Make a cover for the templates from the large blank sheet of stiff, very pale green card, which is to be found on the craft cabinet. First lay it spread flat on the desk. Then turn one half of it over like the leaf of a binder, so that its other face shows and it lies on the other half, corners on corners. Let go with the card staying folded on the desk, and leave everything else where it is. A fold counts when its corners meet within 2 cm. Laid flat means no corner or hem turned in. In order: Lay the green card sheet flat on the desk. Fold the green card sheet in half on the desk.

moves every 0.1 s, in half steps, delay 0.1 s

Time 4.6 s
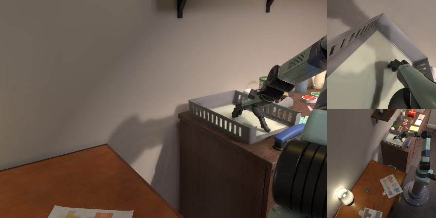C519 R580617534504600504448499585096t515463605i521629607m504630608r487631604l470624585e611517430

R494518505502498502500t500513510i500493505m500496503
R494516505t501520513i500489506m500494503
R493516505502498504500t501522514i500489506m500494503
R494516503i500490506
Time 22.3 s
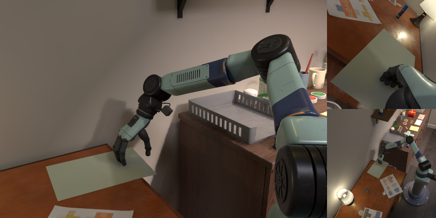C519 R476625490507600505413509451073t515503625i521591625m504590625r488592622l472593608e572540457

Re468464488
Re451444479
Re439434473
Rm501497501e432434470
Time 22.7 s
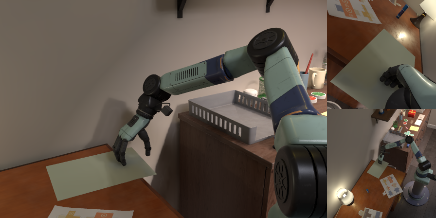C519 R476625490507600505413509451073t515503625i521591625m504590625r488592622l472593608e569536456

Re428438468
Ri500501500m501498501e426444466
Re423450464
Re421456465
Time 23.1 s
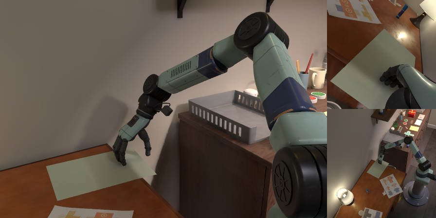C519 R476625490507600505413509451073t515503625i521591625m504590625r488592622l472593608e559526451

Rm500498501e434468471
Rm500498501
Rm500499501
Ri499501500
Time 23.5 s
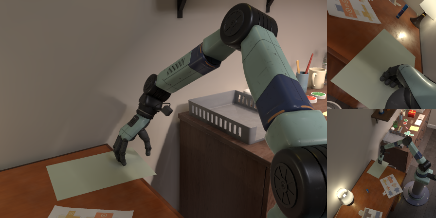C519 R477625490507600505413509451073t515503625i521592625m504591625r488592622l472593608e550520446

hold
hold
R506516503493502509500i499500500m500499501
R509518507486504522500
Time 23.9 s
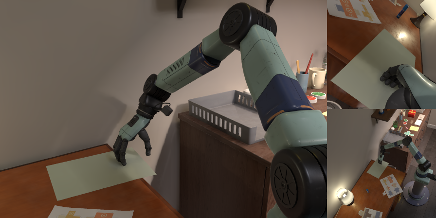C519 R477625490507600505414509450073t515503625i521592625m504591625r488592622l472593608e550519446

R511520511480506533500
R511520511476506539500
R511518511477506541500i501500500m500499501
R509518509477504543500t500501500i501499500r500496500l500496501
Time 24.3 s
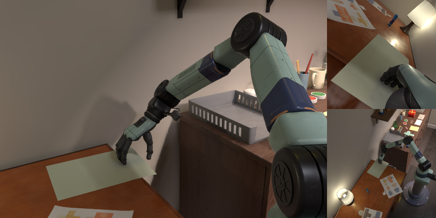C519 R477627491490599494413488453074t515503625i520592625m505591626r488592622l472593608e558526451

R507516507477504543500t500505500i501497500m499498499r500494500l500494502
R505514506477502543500t500499500i500499500m499500499r500498500l500498501
R502514502477502543500t500504500i500497500m500499499r500496500l500497501
R500514502477502545500t500501500i500499500r500498500l500499500
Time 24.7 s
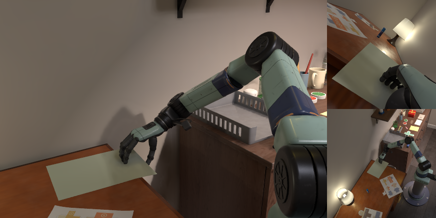C519 R477629491467593483418463457070t515504625i521590625m504590625r488588622l472590609e569538457

R494514499477502545500t500506500i500497500m500498500r500496500l500497500
R489512495479500543500t500501500m500497500r500501500l500501500
R483506492480500538500t500503500i500497500m500498500l500502500
R481502490482500534500t500502500i500496500m500496500r500499500l500498500
